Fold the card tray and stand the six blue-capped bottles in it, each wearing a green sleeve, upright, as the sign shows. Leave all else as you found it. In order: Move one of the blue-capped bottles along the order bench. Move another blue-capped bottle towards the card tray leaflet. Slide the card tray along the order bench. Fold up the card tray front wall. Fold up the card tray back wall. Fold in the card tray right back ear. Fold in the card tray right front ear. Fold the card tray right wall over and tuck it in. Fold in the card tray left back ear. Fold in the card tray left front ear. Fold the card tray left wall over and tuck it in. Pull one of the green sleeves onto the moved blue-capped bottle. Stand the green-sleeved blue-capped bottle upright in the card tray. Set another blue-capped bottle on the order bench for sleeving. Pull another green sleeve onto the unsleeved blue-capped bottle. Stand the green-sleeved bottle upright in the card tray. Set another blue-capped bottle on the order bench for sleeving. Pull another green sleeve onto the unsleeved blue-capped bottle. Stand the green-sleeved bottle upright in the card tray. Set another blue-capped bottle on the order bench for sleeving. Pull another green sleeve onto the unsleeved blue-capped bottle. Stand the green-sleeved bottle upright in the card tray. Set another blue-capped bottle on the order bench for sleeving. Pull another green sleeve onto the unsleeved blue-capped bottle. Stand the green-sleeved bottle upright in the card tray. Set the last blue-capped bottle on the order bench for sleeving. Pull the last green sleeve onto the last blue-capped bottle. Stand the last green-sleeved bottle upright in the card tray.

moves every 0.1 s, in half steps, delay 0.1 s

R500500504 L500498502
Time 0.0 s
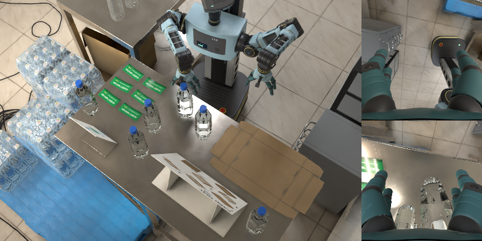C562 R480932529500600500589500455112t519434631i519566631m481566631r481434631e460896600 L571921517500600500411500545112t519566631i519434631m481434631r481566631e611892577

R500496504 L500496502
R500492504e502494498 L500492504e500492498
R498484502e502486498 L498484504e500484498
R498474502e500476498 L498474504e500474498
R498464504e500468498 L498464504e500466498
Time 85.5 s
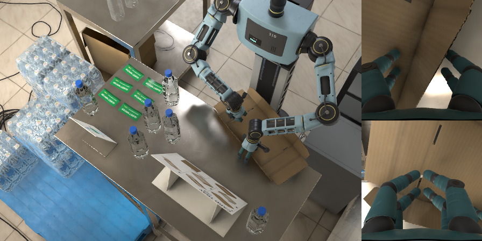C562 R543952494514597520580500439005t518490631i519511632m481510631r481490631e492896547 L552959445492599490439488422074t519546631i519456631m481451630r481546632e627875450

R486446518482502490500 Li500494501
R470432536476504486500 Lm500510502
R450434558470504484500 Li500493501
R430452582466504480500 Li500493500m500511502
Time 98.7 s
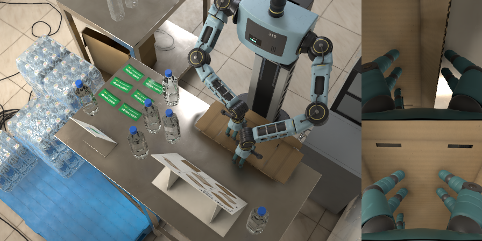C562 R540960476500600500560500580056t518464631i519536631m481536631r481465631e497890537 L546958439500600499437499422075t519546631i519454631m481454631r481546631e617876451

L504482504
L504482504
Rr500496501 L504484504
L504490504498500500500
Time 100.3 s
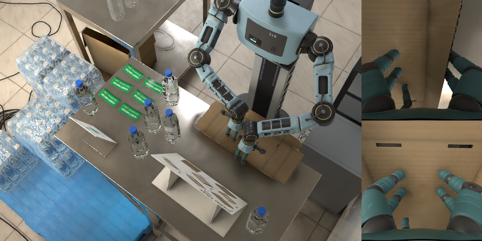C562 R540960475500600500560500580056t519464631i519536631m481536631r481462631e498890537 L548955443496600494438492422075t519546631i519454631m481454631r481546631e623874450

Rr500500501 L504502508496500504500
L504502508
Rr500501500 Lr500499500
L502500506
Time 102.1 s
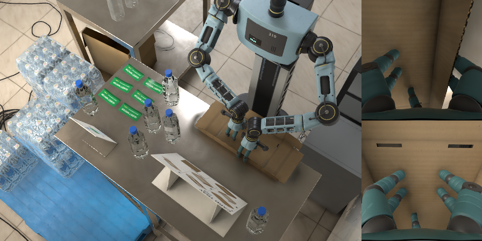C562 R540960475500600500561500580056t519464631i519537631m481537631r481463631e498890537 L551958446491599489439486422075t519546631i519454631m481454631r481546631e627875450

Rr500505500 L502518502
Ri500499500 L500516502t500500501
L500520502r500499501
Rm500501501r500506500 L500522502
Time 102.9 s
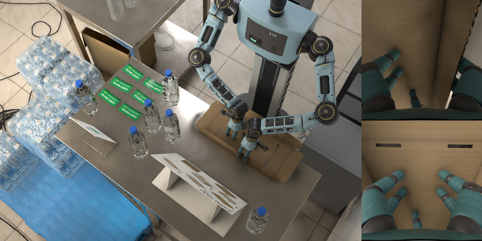C562 R540960476500600500561500580056t519464631i519536631m481536631r481463631e498890537 L552959447493599491438488422075t519546631i519455631m481455630r481547632e626875450

Lt500499500
Li500497501r500498500
Rr500507500 Lm500498501
hold
R500502504 Li500497501m500497502
R500476504
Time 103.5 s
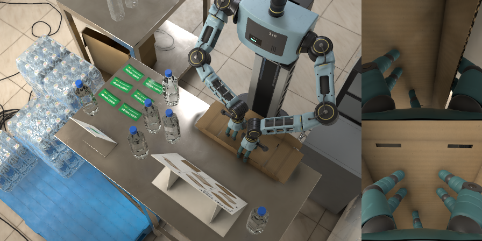C562 R540960476500600500561500579056t518464631i519536631m481536631r481463631e498890537 L551959447493599491438489422075t519546631i519455631m481455631r481546631e626875450

R496448502502510500500t500505500i500495500m500495500 Li500497501
R492426500504526500500t500505500m500495500r500506500 Li500497501
R480418498508546502500t500505500i500495500r500505500
R462418494510562502500t500505500i500495500m500495500r500505500
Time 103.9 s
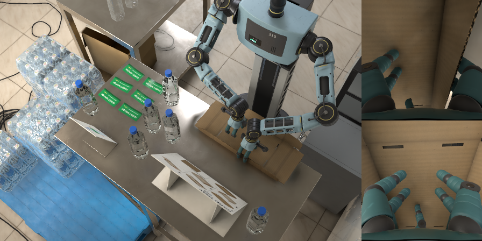C562 R539953476500600501566499575049t518467631i519532631m481533631r481471631e496889537 L551959446493599492438489422076t519546631i519454631m481454631r481546631e626875450

R436422488514576502500t500505500i500495500m500494500r500505500e480466492 Lr500499499
R412430482516586502500t500505500i500495500r500506500
R390446478518594502500t500505500i500495500m500494500r500506500 Lm500498500
R376466476518598502500t500505500i500494500m500494500r500506500 Li500497500
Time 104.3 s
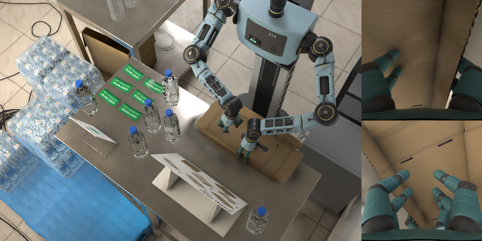C562 R530941474501600508590496543038t518473631i519527631m481527632r481477631e493884537 L551959446493599492438490422076t519546631i519454632m481454632r481545631e626875450

R368488476518600502500t500505500i500494500m500494500r500506500
R368508478518600502500t500505500i500494500m500494500r500506500
R376530480516598504500t500505500i500494500m500494500r500506500 Lt500500499r500500501
R392550482516592504500t500505500i500494500m500494500r500506500
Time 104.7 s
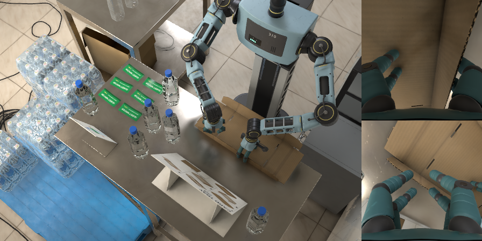C562 R507940469508598517599495484023t518480631i519519631m481519632r481484631e491881536 L551959446493599492438489422076t519546631i519454631m481454631r481546631e626875450

R416564486514584504500t500505500i500494500m500494500r500506500
R442572492512572504500t500505500i500494500m500494500r500504500
R466564496508556504500t500505500i500494500m500494500
R482544500i500498500m500498500 Lt500500501
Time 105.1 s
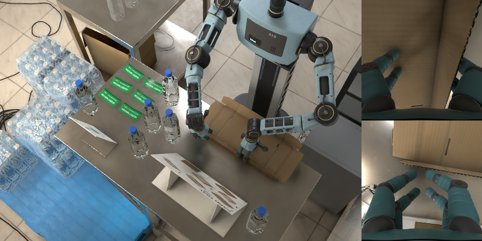C562 R497950467514597520584499445010t518486631i519512631m481512632r481490631e498880531 L551959446493599492438489422076t519546630i519454631m481454631r481546631e626875450

R498524516t500512495i500483492m500482492r500517492
R516510544500506502500t500501499i500498499m500497499r500502499
R536502572t500500501i500501501m500502501r500497501
R558500586m500503501e428546590
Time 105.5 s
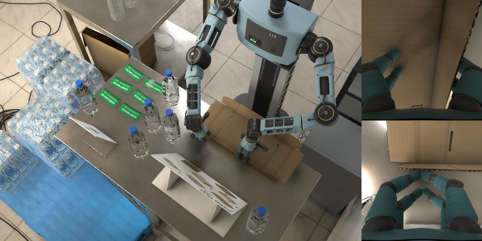C562 R498952472514597519579501439001t518490630i519507630m481508630r481493630e493884536 L551959446493599492438489422076t519546631i519454631m481454631r481546631e626875450

R580500582i500503502
R600500562i500503501
R612502536
R614500506 L502520502m500498501
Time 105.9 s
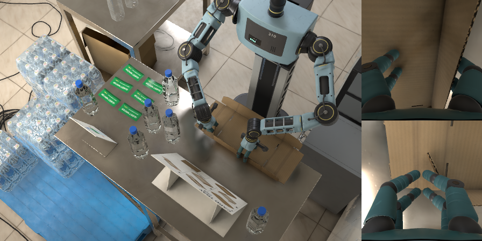C562 R511952482514597519579501439003t518490631i519510631m481510631r481490631e487890546 L551959447493599491438489422076t519546631i519454631m481454631r481546631e626875450

R604502480
R588500458i500501500
R568500446i500499500
R544500448m500502501
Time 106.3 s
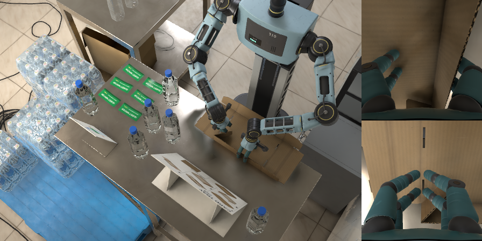C562 R524952479514597520579501439005t518490631i519511631m481509630r481490631e493891542 L551959446493599492438489422076t519546631i519454631m481454631r481546631e626875450

R526500460 Lr500500499
R512500476 Li500496500
hold
hold
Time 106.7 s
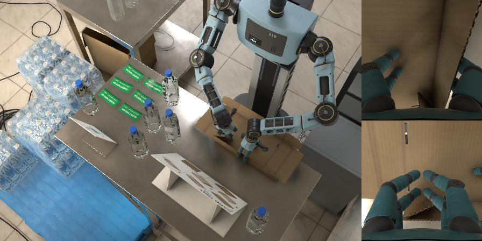C562 R529952473514597520579501439004t518490631i519510631m481510631r481490631e501889535 L551959446493599492438489422076t519546631i519454631m481454631r481546630e626875450

hold
Lr500500501
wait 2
Lm500498502
Li500496501
R498500500 Lr500498500
R498500498 Lt500499499
Li500496500m500498501
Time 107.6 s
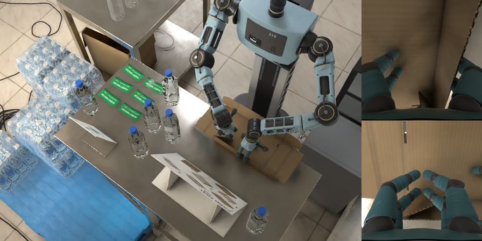C562 R529952472514597520579500439004t518490631i519510631m481510631r481490631e501889535 L551959446493599492438489422076t519546631i519454631m481454632r481547631e626875450

hold
hold
R502472514
R508446532 Lt500500501m500498500
